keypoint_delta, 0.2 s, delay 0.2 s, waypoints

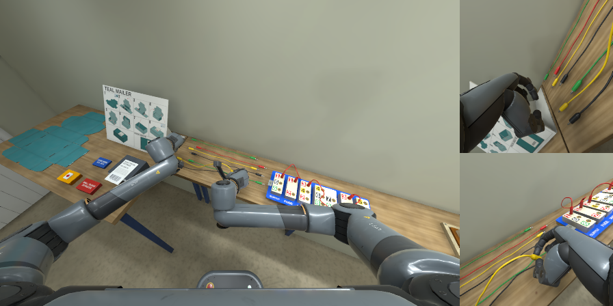R 11 561 384, -33 69 64, 93 16 32, 0, tips 13 40 107, 25 57 109, 6 45 63, -14 44 56. L -268 537 511, -43 85 31, -39 13 -91, 11, tips 17 -27 108, 26 -65 109, 6 -44 75, -13 -41 67. Base. Head 0 48. Camera 624, 0 74 67, 100 0 0

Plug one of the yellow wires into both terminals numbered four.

R500499500496502497504503500t507511494i499488492m500500500r500500500 L499499500504500504501500496t500499500i500501500m500500500r500500499 B500500500 E499501
